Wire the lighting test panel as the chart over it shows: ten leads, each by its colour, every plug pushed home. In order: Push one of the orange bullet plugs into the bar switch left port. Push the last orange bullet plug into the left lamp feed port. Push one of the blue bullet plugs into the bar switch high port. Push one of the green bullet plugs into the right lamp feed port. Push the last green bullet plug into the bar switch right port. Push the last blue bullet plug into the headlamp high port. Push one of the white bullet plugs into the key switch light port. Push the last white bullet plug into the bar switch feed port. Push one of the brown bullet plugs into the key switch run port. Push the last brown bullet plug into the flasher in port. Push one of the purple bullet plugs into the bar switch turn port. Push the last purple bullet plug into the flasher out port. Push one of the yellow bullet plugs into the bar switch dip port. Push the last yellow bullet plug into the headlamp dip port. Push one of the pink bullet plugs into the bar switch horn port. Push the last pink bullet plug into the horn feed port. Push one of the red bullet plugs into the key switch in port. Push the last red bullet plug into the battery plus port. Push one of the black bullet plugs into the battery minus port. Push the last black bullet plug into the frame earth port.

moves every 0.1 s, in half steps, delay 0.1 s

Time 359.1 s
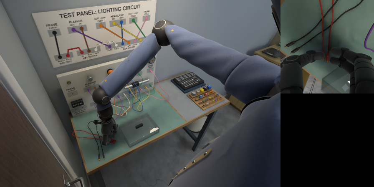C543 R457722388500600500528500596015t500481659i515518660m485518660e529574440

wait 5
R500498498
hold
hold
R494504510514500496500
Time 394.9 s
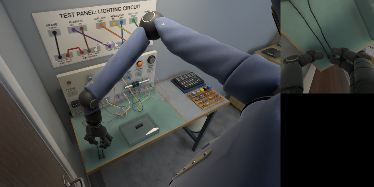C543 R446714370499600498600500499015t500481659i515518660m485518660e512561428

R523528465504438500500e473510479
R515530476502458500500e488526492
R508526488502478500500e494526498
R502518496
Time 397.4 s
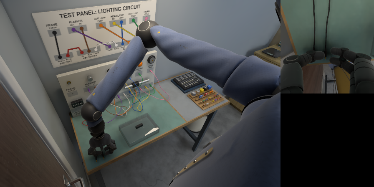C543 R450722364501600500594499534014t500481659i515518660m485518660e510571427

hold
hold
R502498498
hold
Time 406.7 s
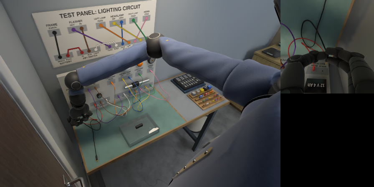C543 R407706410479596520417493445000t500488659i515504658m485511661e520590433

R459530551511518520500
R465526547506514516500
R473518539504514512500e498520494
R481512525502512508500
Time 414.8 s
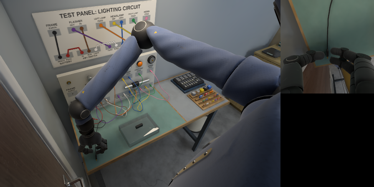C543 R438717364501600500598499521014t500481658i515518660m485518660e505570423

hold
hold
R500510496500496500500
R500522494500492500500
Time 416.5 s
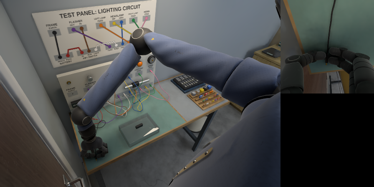C543 R439727363501600500596499529006t500485658i515514660m485513660e503576422

Rt500498500i500495500m500495500
Rt500498500i500495500m500501500
Ri500495500
Ri500495500
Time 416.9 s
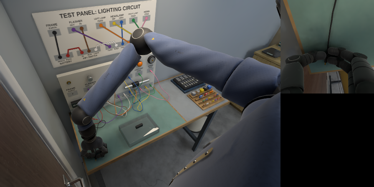C543 R439727363501600500596499529003t500485658i515509660m485511660e503576422

Ri500495500
hold
Rt500505498i500497499m500496499
Rt500513493i500491495m500489495
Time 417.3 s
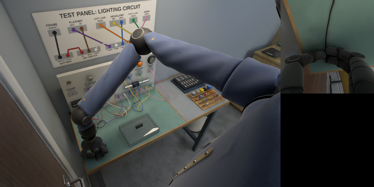C543 R439727363501600500596499529002t500484658i515505660m485512660e503576422

Rt500511495i500493496m500491496
Rt500508496i500495497m500493497
Ri500494497
Rt500508496m500492497
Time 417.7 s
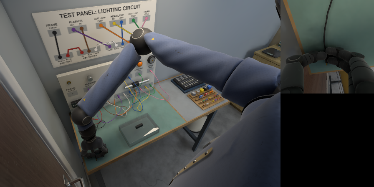C543 R439728363501600500596499529000t500487658i515505659m485511660e503577422

Rt500509495i500493496
hold
Rt500510495m500491496
hold
R500500496t500511494i500492495m500490495
R500494496
R500478498500502502500
R500454500500508502500t500512493i500490495m500489495
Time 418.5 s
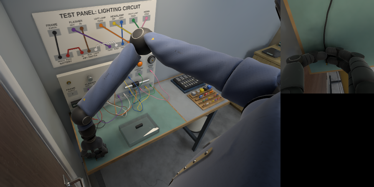C543 R439727363501600500596500528000t500488658i515505659m485511660e504575422

R500432502500522500500i500490494m500488494
R498416506500540498500i500491495m500489495
R496410508500556498500t500513492i500490493m500488494
R496414514500568498500t500514491i500488493m500487493e527464521
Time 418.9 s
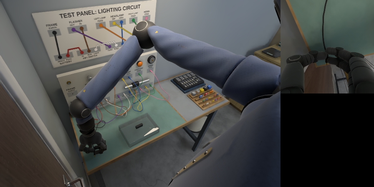C543 R439714364500600499599500511000t500488658i515505660m485511660e507569425

R492424518500574500500t500515491e524470517
R487438526498576500500t500515490i500488492m500486492
R481452533496576500500t500516490i500487492
R477460539496578500500t500516489i500487491m500485492
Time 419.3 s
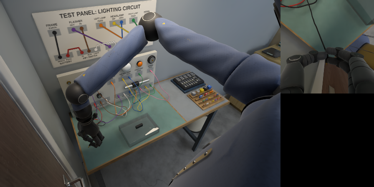C543 R437697369499600499590500457000t500488658i515504660m485511660e514563430

R475468541496576502500t500517489
R473468541496576504500i500486491m500484492e529510521
R475470539498576504500t500518488i500486490m500484491e522508515
R475470539500576506500i500485490e520510513
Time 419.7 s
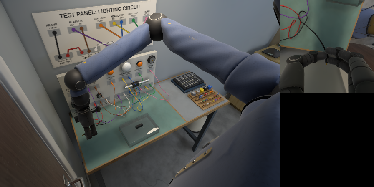C543 R431689379496600497551499414000t500488659i515504660m485511660e520565435

R475470541500576506500t500519487m500483491e518512512
R471464545500576508500e514504510
R469470547500574510500t500520486i500484489m500482490e512508506
R463470553504574514500e510502506
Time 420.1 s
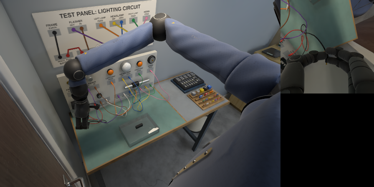C543 R425683388491600500494500400000t500488659i515504661m485511660e525566437

R459474555506574516500e496478496
R452466561510572518500t500521485i500483488m500481489e482456486
R452474563514566518500e474480483
R452484565516560516500e465478475
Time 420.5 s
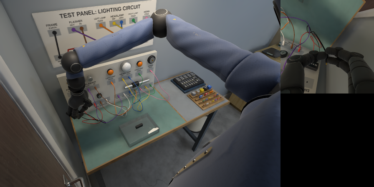C543 R414676404482597515436500423000t500488659i515504661m485511660e522560436

R456492565516548514500t500522484i500482487m500480488e459468469
R460500563516534512500e463486473
R465510555514522510500
R475518545510514506500t500523482i500481486m500479487
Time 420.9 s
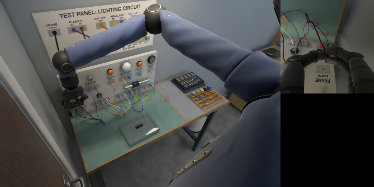C543 R406674418481593531415500447000t500488659i515504661m485511660e516556431

R483518532508506504500
R491514520504502502500
R494506510t500523483
R498500500502500500500t500520486i500483489m500481490
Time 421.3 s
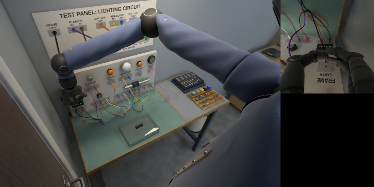C543 R401678427481591536412500453000t500488659i515504661m485511660e513559429

Rt500517488i500486490m500484491
Rt500514491i500489492m500487493
Rt500513492i500490493m500488494
hold
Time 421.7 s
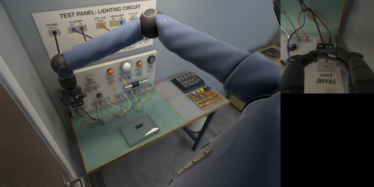C543 R401678427481591537412500453000t500488659i515504661m485511661e513560429

R498498500
R494496508
R492494512
R494496510
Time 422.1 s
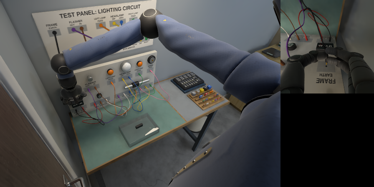C543 R400678429481591537412500453000t500488659i515504661m485511661e513560429

R494498506
R494500504
R496500502
R496500502
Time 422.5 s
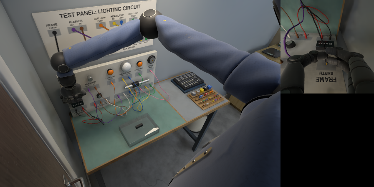C543 R399678431481591537412500453000t500488659i515504661m485511661e513560429

R496500504t500515491i500488492m500486493
Rt500517488i500486490m500484491
Rt500520486i500484488m500482490
R498498502t500522484i500482487m500480489
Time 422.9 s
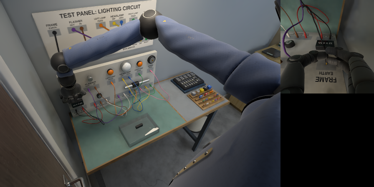C543 R399678431480591537412500453000t500488659i515504661m485511660e512561429

Rt500524482i500480485m500478487
Rt500525480i500479484m500477486
R498494500504502502500
R498490500506504504500e492496494
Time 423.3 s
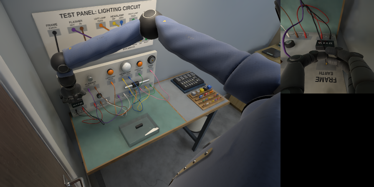C543 R399678431480590538412500453000t500488659i515504661m485511660e512561429

R498484500508504506500e492490494
R496478502512506506500
R494474502512510506500
R492472506510510506500
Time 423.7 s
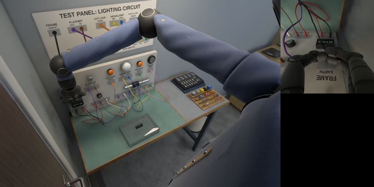C543 R399678431479587544410500456000t500488659i515503661m485511662e511559428

R490476512506508504500t500526480m500475483
R488482516504508502500t500526479
R484488518504510500500
R484496516502508500500
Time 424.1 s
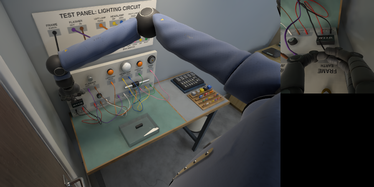C543 R398674433481585548407500463000t500488660i515502660m485512663e509558426

R484494516
R486494518502502502500
hold
hold
R492496506
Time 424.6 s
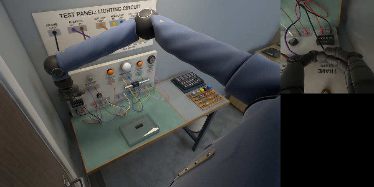C543 R398674433482585549406500465000t500487660i515502660m485511663e507559424

R498498496i500481486
R500498494t500520485i500489491m500482488
Rt500506494i500504497m500496494
Rt500495499i500515500m500505497
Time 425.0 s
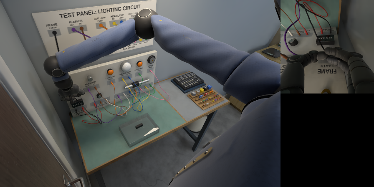C543 R398674433482585550406500465000t500487660i515503659m485511662e507559425

Rt500493499i500516501m500507498
Rt500493499i500514502
Rt500497500i500506501
Ri500501500m500501500
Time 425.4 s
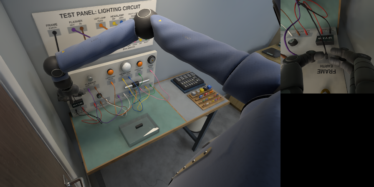C543 R398674432482585550406500465016t500480658i515519660m485518660e507558424

Rt500497500i500502500m500504500
R502492492t500488501i500511500m500512500
R504486486t500488501m500512500e494490494
R511474472496500498500t500492500e492460488
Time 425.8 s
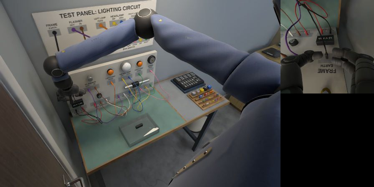C543 R398674432482585550406500465029t500473659i515525660m485525660e507558424

R521466457494500496500e502450492
R536462437492498496500e510440496
R552468423490496496500e514438498
R564470416492492496500e518448502
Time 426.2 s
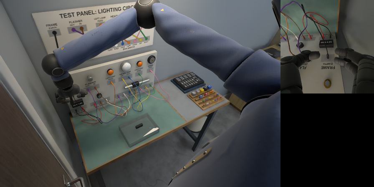C543 R404667421482587545407500464040t500468659i515530660m485530660e508546423

R570478412496490496500e514438492
R572482410498490498500e508438486
R572482408500490498500e508458492
R570484412500490498500e508476498
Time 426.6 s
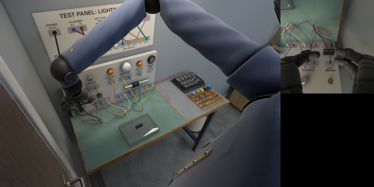C543 R422662400479588542410500456040t500468659i515530660m485531660e512529421

R564486420500490498500e502464486
R548488439e493448472
R531492457500496498500e493464478
R513496478e500488494
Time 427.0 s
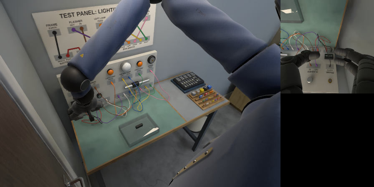C543 R433660387477588542412500452040t500468659i515530660m485531660e511522417

hold
hold
hold
R500498496500500500500
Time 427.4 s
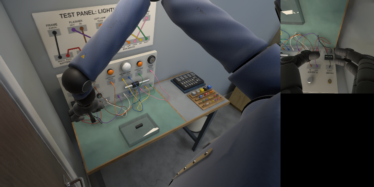C543 R434660386478588541413500451040t500468659i515530660m485531660e511520416

hold
hold
hold
R498498496
hold
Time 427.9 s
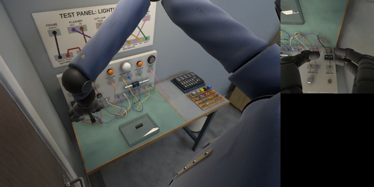C543 R434660386478588541413500451040t500468659i515530660m485531660e511520416

hold
hold
hold
hold
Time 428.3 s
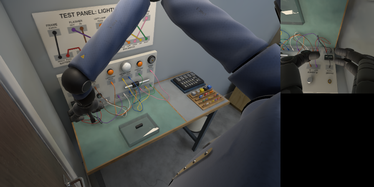C543 R434660386478588541413500451040t500468659i515530660m485531660e511520416

hold
hold
hold
hold
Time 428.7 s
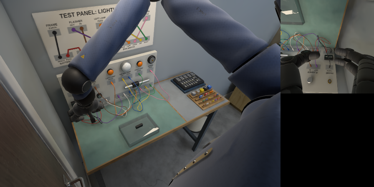C543 R434660386478588541413500451040t500468659i515530660m485531660e511520416

done
